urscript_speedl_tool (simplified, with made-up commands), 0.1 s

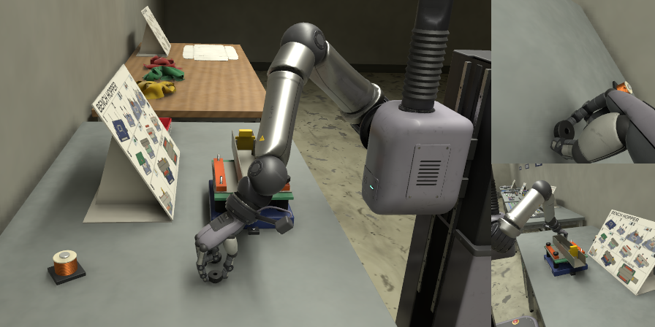R -36 508 711, 0 100 0, -93 0 -36, 11, tips 14 23 105, 13 56 105, 6 38 53, -8 36 47. Base. Camera 522, 1 38 92, 100 -4 0

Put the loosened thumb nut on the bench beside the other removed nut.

speedl(in_tool([0.000, 0.000, 0.000, 0.00, 0.00, 0.00]), a=5)
rq_move(255)
set_thumb([-0.001, -0.022, 0.006])
set_index([-0.005, 0.016, 0.006])
set_middle([0.000, 0.000, 0.000])
set_ring([0.000, 0.000, 0.000])
set_base([0.000, 0.000, 0.00])
